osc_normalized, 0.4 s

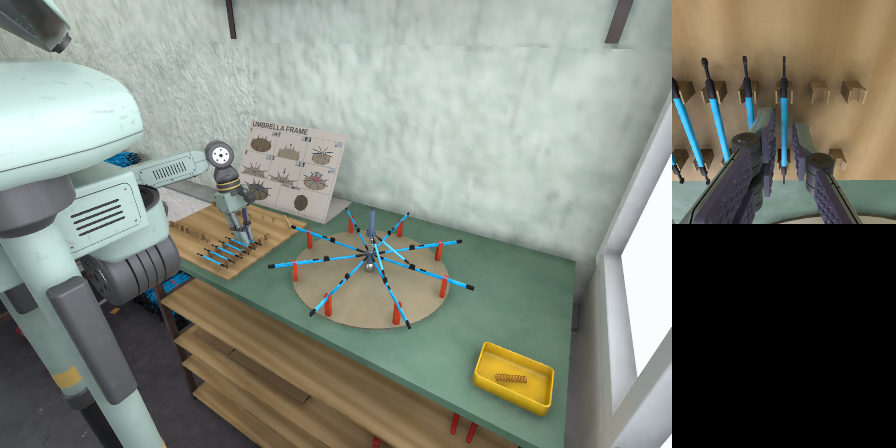R 596 160 35, 1 -20 -98, 100 0 1, 14. Base. Camera 25 -530 562, 73 48 -50, 54 -84 -1

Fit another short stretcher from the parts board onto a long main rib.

[0.000, 0.000, -0.009, 0.000, 0.000, 0.000, 1.00, 0.000, 0.000, 0.000]
